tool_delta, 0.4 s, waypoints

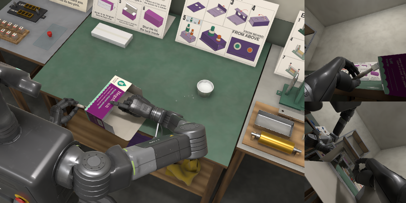R -105 1126 795, -67 54 51, -62 -78 1, 0, tips 32 78 95, 29 110 121, 5 40 64, -10 38 59, -22 37 54. L -313 1143 812, 67 18 72, 25 86 -45, 8, tips 15 -35 124, 24 -58 125, 6 -59 125, -10 -42 56, -22 -42 51. Base. Camera 1976, 1 81 59, 100 -1 0

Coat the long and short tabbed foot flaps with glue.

R501494503503500499500t500500501i499481505m500500500r500500500l500500500 L504491498500500500492t502489497i499504499m500504498r500501501l501502501 B500500500
